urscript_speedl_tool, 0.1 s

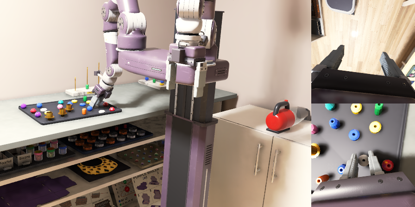R -283 508 1789, -45 85 29, 54 0 84, 30. L 93 225 998, 0 100 0, 69 0 -73, 94. Base. Camera 534, 1 26 96, 100 -5 0

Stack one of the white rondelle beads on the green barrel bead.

speedl(in_tool([0.017, 0.002, -0.016, 0.00, 0.00, 0.00]), a=5) # right
rq_move(196) # right
speedl(in_tool([0.000, 0.000, 0.000, 0.00, 0.00, 0.00]), a=5) # left
rq_move(0) # left
set_base([0.000, 0.000, 0.00])
